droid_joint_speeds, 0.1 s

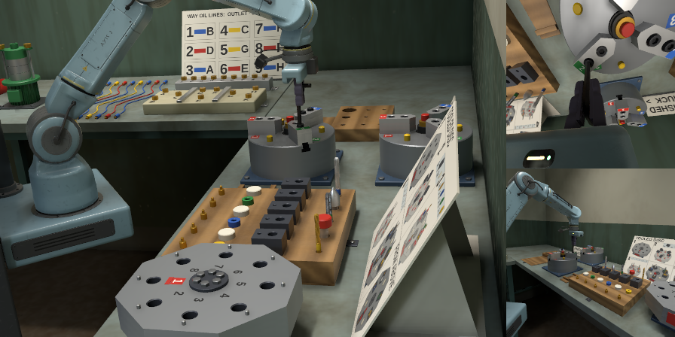R joints 5 37 -31 81 -4 81 -21, 580 -226 192, 0 0 -100, 64 77 0, 7. Torso joints 458. Base. Camera -163 -1643 622, 37 86 -35, 90 -42 -9

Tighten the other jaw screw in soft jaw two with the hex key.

[-0.19, 0.07, -0.35, 0.00, 0.22, 0.05, 1.13, 1.00, 0.000, 0.000, 0.000, 0.00]
